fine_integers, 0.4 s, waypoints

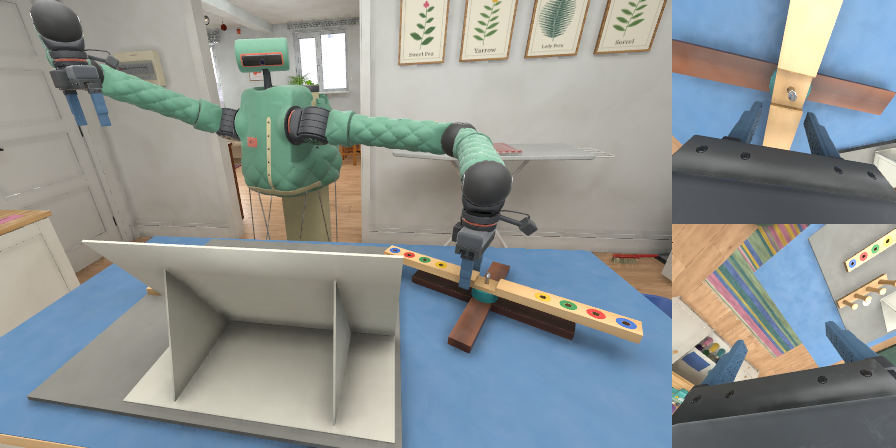R 737 3 396, 0 0 -100, 0 100 0, 110. L 511 903 59, 0 -1 -100, 99 -17 1, 60. Base. Camera 1135 937 449, -78 -46 -41, -49 87 -4
73709,290,39608,2,31402,42,11000,51103,90294,5925,23965,20206,-6,5962,0,0,0

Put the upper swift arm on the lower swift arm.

73727,296,39593,2,31408,23,11000,51042,89936,7309,23830,20406,27,5963,-3,1,-2
